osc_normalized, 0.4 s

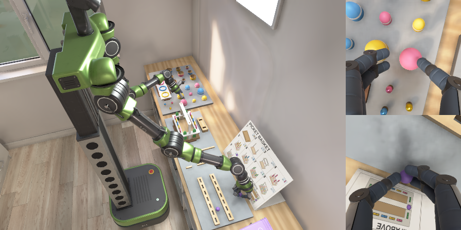R 618 -503 816, 0 1 -100, -50 86 1, 8, tips 0 -12 143, 12 11 145, -12 17 147. L 530 366 867, 45 18 -87, 16 -98 -13, 43, tips 0 31 145, 12 -30 146, -12 -29 146. Base. Camera 178 -983 2070, 13 69 -71, 96 -26 -7

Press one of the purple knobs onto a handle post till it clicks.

[-0.027, 0.134, 0.304, -0.258, -0.413, 0.111, 1.00, 0.000, 0.000, 0.000, 0.000, 0.000, 0.000, 0.000, 0.000, 0.000, 0.000, 0.000, 0.000, 0.000, 0.000, 0.000, 0.31, 0.000, 0.000, 0.000, 0.000, 0.000, 0.000, 0.000, 0.000, 0.000, 0.000, 0.000, 0.000]
